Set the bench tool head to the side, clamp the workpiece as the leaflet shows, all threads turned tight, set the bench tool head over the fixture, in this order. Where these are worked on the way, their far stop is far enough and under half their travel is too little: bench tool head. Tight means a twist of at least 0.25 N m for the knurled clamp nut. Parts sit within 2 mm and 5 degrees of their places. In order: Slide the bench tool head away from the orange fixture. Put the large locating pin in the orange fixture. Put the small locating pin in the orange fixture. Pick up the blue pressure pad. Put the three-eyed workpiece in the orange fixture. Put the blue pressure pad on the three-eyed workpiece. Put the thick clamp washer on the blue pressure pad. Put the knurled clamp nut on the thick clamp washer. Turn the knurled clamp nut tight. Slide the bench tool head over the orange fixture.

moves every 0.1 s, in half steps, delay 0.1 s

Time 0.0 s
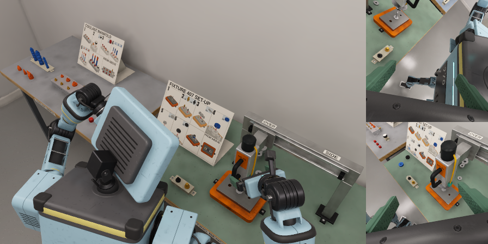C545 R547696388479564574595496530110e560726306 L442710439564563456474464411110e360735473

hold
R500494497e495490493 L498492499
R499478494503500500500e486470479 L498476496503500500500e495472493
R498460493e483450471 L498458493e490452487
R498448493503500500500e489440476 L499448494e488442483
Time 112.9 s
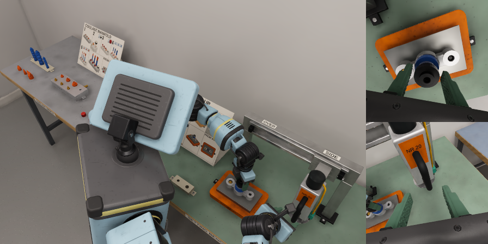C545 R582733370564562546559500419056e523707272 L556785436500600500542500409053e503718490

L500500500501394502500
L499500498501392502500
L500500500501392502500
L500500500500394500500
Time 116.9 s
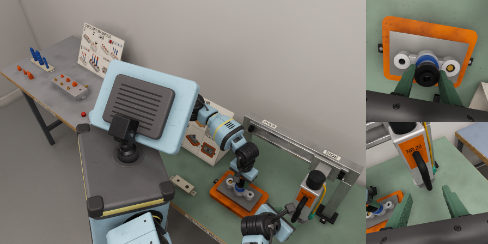C545 R582733370564562546559500419056e524707272 L556785436499600500435499576040e503718491

L502502499497608499500
L500502500497606499500
L500502500497606499500
L500502500498608501500
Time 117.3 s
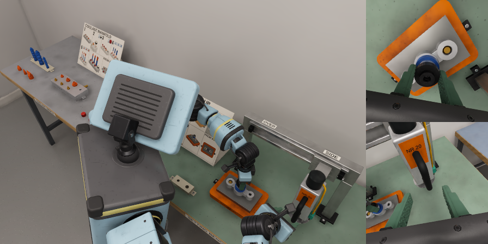C545 R582733370564562546559500419056e524707272 L556785436500600500511500599040e503718490

L500500500498592501500
L500500500498548501500
hold
hold
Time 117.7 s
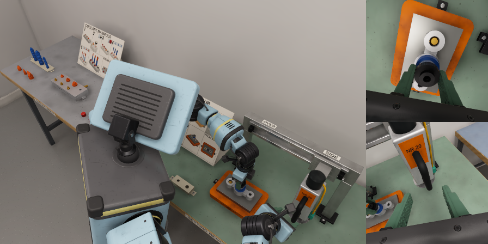C545 R582733370564562546559500419056e524707272 L556785436500600500559500581040e503718491

L501500502500500500513
hold
L500500500
hold
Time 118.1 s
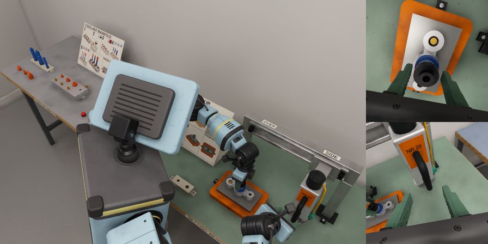C545 R582733370564562546559500419056e524707272 L556785436500600500559500581053e503718491

L499500498498498501500
L500500500500464500500
L500502500500420500500e499494498
L500500500500398500500
L500498500500394500500
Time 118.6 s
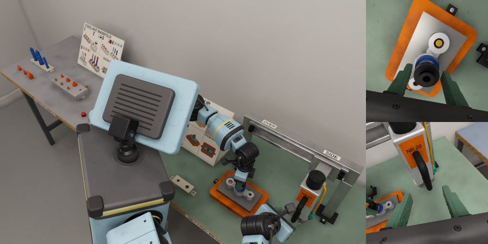C545 R582733370564562546559500419056e523707272 L556785436500600500533500594053e503718491

L500502500501392502500
L500500500501392502500
L500500500500394500500
L500500500500394500500
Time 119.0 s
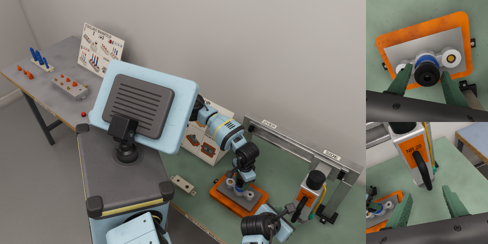C545 R582733370564562546559500419056e523707272 L556785436499600500453500588053e503718490

L500500500500392500500
L500500500500392500500
L500500500501394502500
L500500500501394502500
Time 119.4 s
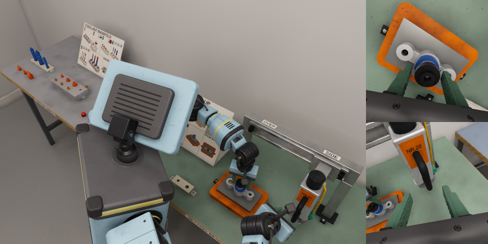C545 R582733370564562546559500419056e523707272 L556785436500600499403500526053e503718491

L500500500502392499500
L500500500502392499500e500494500
L500500500500394500500
L500500500500394500500
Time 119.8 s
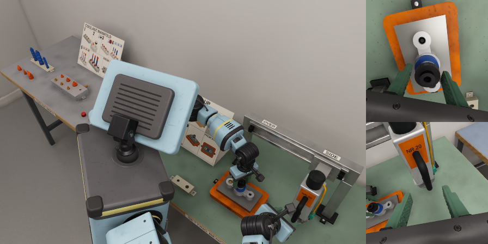C545 R582733370564562546559500419056e523707272 L556785436500600500415500447053e503718490

L500500500501394502500
L500500500501392502500
L500500500500392500500
L500500500502394499500
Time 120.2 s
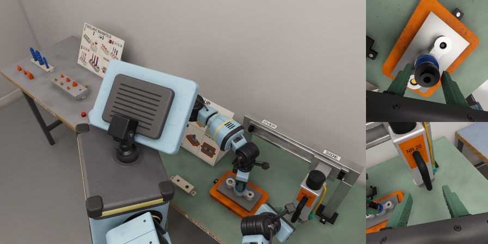C545 R582733370564562546559500419056e523707272 L556785436499600500482500402053e503718490

L500500500500394500500
L500500500500392500500
L500500500501392502500e502494499
L499500498501394502500
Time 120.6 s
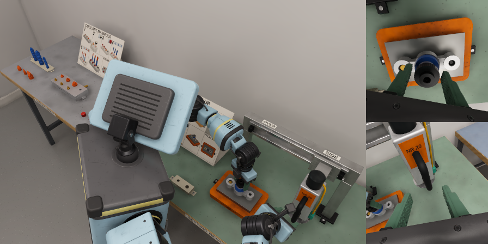C545 R582733370564562546559500419056e523707272 L556785436500600500559500420053e503719491

L500500500500394500500
L500500500502394499500
L500500500501392502500
L500500500501396502500
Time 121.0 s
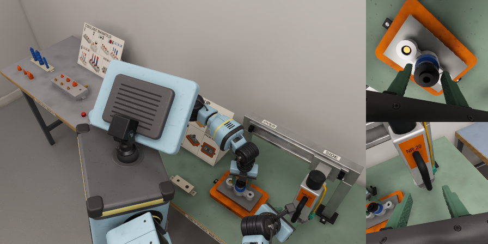C545 R582733370564562546559500419056e523707272 L556785436500600500599500488053e503718491

L500500500500430500500
L500500500500472500500
hold
hold
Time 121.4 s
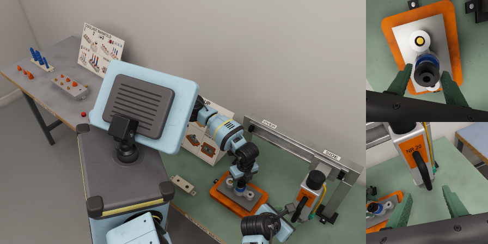C545 R582733370564562546559500419056e523707272 L556785436500600500592500540053e503719491

L500500500500502500493
hold
L500500500500500500493
L500500500500500500493
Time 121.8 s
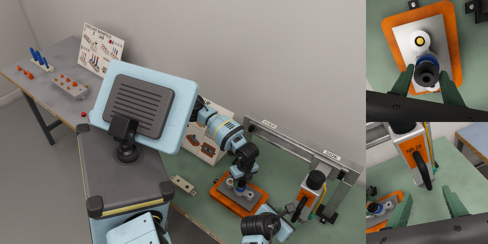C545 R582733370564562546559500419056e523707272 L556785436499600500592501540046e503719491

L500500500500500500493
L502500499500500500493
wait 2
L503500501500504500500
L503500501500536500500
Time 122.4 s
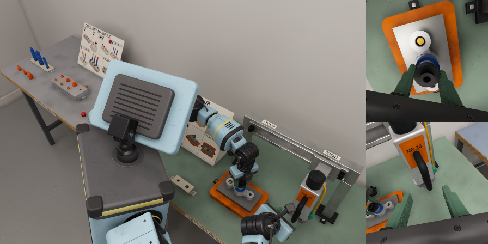C545 R582733370564562546559500419056e523707272 L556785436499600500592501540040e503719490

L503500501499580498500
L502500499499602498500
L502500499499608498500
L502500499499608498500
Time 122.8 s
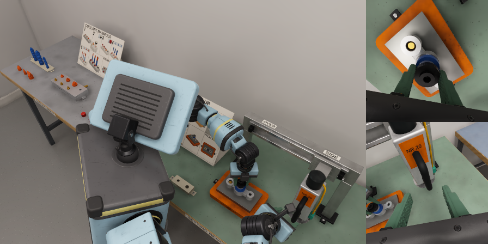C545 R582733370564562546559500419056e523707272 L556785436499600500600501491040e503719491

L502500499499608498500
L502500499499608498500
L502500499497606499500
L502500499497606499500
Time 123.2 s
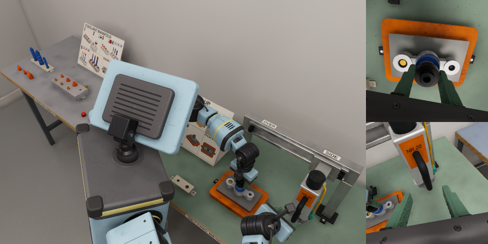C545 R582733370564562546559500419056e523707272 L556785436499600501560501420040e503719490

L502500499497608499500
L502500499497608499500
L500500500497608499500e501492502
L500500500497608499500
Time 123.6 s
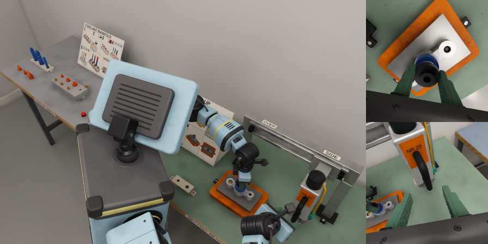C545 R582733370564562546559500419056e523707272 L556785436499600500483500401040e503719490

L500500500498606501500
L500500500498606501500
L500500500498608501500
L501500502498608501500
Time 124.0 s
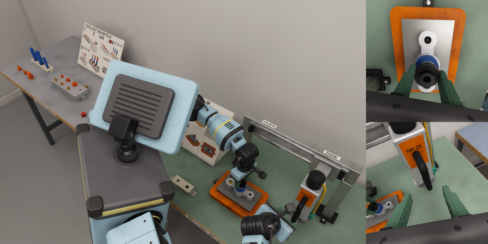C545 R582733370564562546559500419056e524707272 L556785436500600500416500445040e503718490

L501500502498608501500
L501500502498606501500
L503500501500606500500
L503500501500608500500
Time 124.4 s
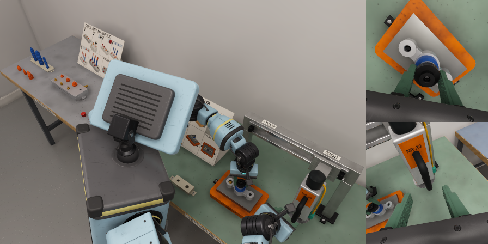C545 R582733370564562546559500419056e523707272 L556785436500600500403500525040e503718491

L503500501500608500500
L503500501500606500500
L503500501497606499500
L503500501497608499500
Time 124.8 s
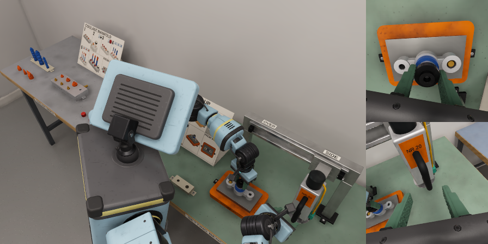C545 R582733370564562546559500419056e523707272 L556785436499600500452499588040e503718490

L503500501497608499500
L503500501497608499500e500494500
L502500499497604499500
L502500499498570501500
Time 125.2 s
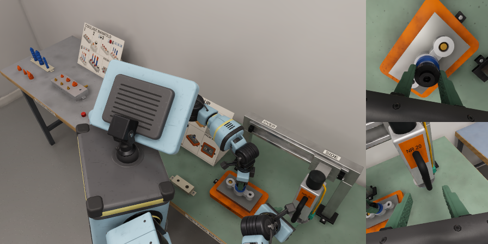C545 R582733370564562546559500419056e523707272 L556785436499600500532500595040e503718490

L502500499498528501500
hold
hold
L502500499498498501513
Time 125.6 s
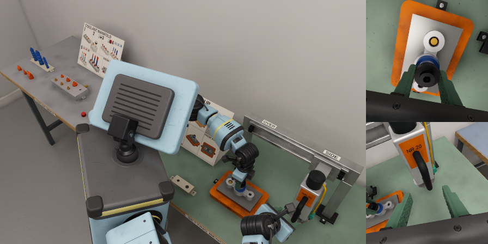C545 R582733370564562546559500419056e523707272 L556785436500600500560500580040e503717490

hold
hold
hold
L498500501500482500500
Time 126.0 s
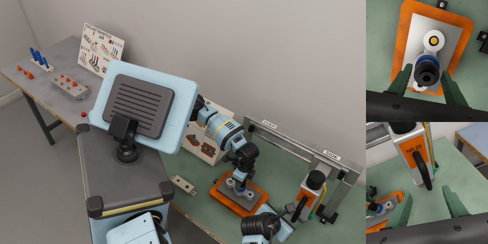C545 R582733370564562546559500419056e523707272 L556785436499600500560500580053e503717490

L498500501500440500500
L500500500500408500500
L500500500500396500500
L500500500501392502500
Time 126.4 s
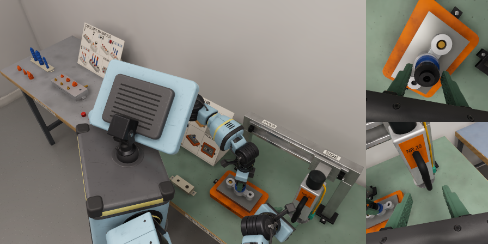C545 R582733370564562546559500419056e523707272 L556785436500600500523500597053e503718491

L500500500501392502500
L500500500500392500500
L500500500502394499500
L500500500500394500500
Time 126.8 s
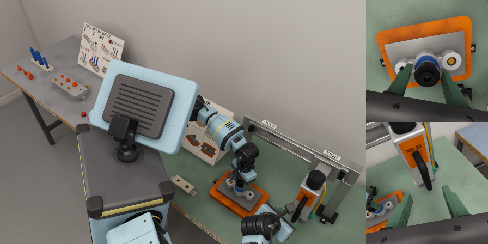C545 R582733370564562546559500419056e523707272 L556785436499600500444500583053e503718491

L500500500500392500500e502494499
L500500500501392502500
L502500499500394500500
L500500500500392500500
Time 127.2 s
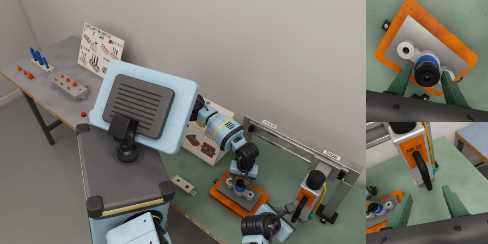C545 R582733370564562546559500419056e523707272 L556785436499600500401499516053e503718490

L500500500500392500500
L500500500501394502500
L500500500501394502500
L500500500502392499500
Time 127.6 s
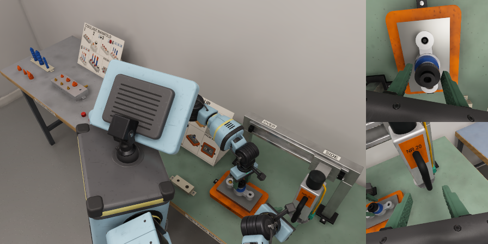C545 R582733370564562546559500419056e523707272 L556786436499600500421499438053e503718490

L500500500502392499500
L500500500500394500500
L500500500500394500500
L500500500501392502500
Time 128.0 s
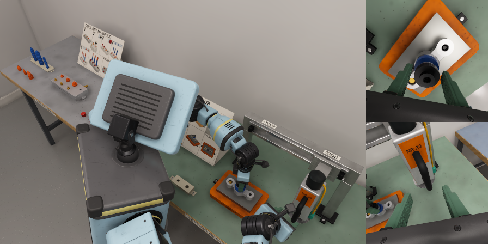C545 R582733370564562546559500419056e523707272 L556785436500600500492500400053e503719491

L500500500501392502500e502494499
L500500500500392500500
L500500500500394500500
L500500500501394502500
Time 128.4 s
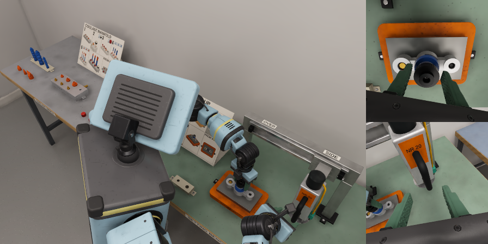C545 R582733370564562546559500419056e524707272 L556786436500600500568500427053e503718491

L500500500501392502500
L500500500502392499500
L500500500502392499500
L500500500500410500500
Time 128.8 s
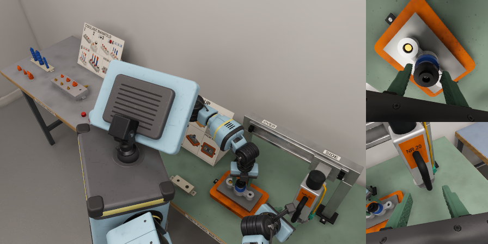C545 R582733370564562546559500419056e524707272 L556785436500600500600500500053e503719491

L500500500500452500500
hold
hold
L500500500498500501493
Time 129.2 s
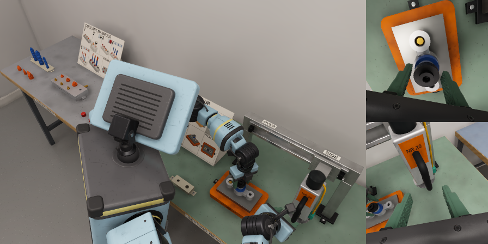C545 R582733370564562546559500419056e524707272 L556785436500600500591500541053e503719491

hold
hold
L500500500500500500493
hold
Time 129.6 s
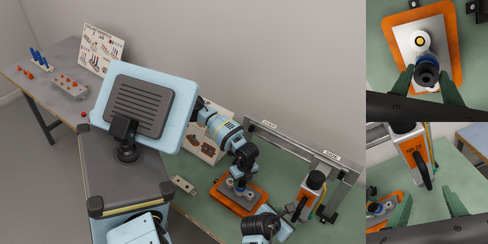C545 R582733370564562546559500419056e524707272 L556786436500600499591501541046e503719491

L502500499502500499493
hold
hold
L502500499500504500504
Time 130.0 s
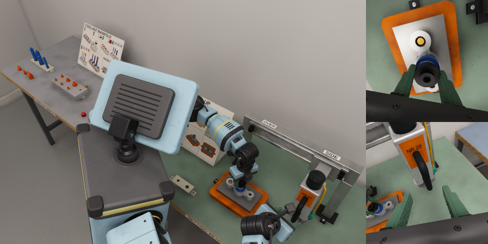C545 R582733370564562546559500419056e524707272 L556786436500600500591500541040e503719491

L503500501500538500500
L502500499500580500500
L502500499500602500500
L502500499500608500500
